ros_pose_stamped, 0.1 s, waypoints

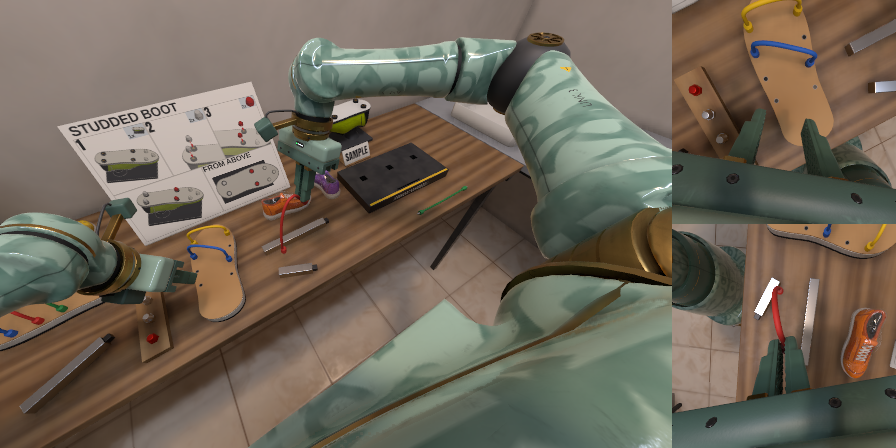R 472 -171 986, -10 29 -95, 95 31 0, 5. L 465 102 925, 29 -21 -93, -64 -76 -3, 40. Base. Camera 145 -41 1328, 52 -33 -79, -54 -84 0
right_pose: {position: {x: 0.4717, y: -0.1713, z: 0.9861}, orientation: {x: -0.579, y: -0.800, z: -0.091, w: 0.128}}
right_gripper: {position: 0.0051}
left_pose: {position: {x: 0.4648, y: 0.1016, z: 0.9254}, orientation: {x: 0.923, y: -0.340, z: 0.174, w: 0.047}}
left_gripper: {position: 0.0398}
base: {forward: 0.0000, left: 0.0000, turn_left: 0.000}

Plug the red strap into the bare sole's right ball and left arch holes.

right_pose: {position: {x: 0.4972, y: -0.0496, z: 0.9836}, orientation: {x: -0.555, y: -0.766, z: -0.193, w: 0.263}}
right_gripper: {position: 0.0002}
left_pose: {position: {x: 0.4644, y: 0.0889, z: 0.9162}, orientation: {x: 0.923, y: -0.340, z: 0.172, w: 0.049}}
base: {forward: -0.0003, left: -0.0005, turn_left: 0.000}
